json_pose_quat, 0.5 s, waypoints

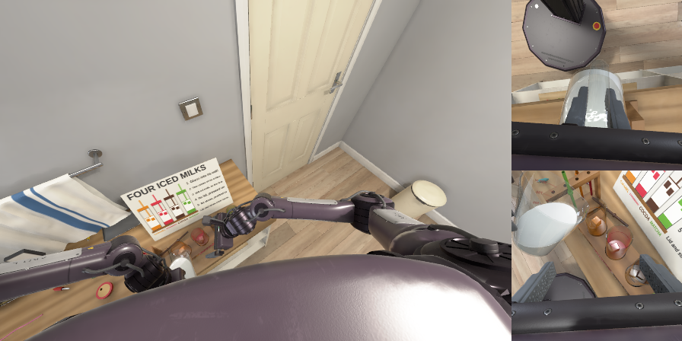R 314 126 215, 5 63 -78, 100 -8 0, 110. L 168 248 179, -21 -5 -98, -21 98 0, 22. Base. Camera 126 -10 883, 57 -10 -82, -18 -98 0
{"right": {"position": [0.314, 0.126, 0.215], "rotation": [0.227, -0.694, -0.637, -0.245], "gripper": 0.110}, "left": {"position": [0.168, 0.248, 0.179], "rotation": [0.109, 0.104, -0.989, 0.011], "gripper": 0.022}, "base": [0.000, 0.000, 0.000]}

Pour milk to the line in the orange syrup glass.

{"left": {"position": [0.175, 0.250, 0.188], "rotation": [0.139, 0.103, -0.985, 0.015], "gripper": 0.000}}
